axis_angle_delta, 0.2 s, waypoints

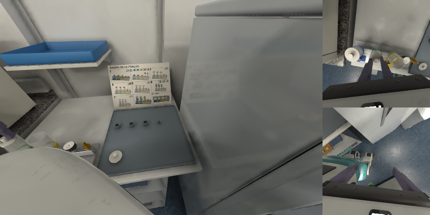R 161 -243 1179, 0 0 -100, 0 -100 0, 128. L 38 644 1046, 0 0 -100, 87 -50 0, 28. Base. Head 31 40. Camera 142 45 1373, 65 40 -64, 52 -85 0

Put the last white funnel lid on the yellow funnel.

right position: -0.1 -0.1 0.0
left position: 3.8 -4.4 2.5; rotation: 0.02 -0.11 -0.99 0.5; gripper: 3.3
base: 0.0 0.0 0.0
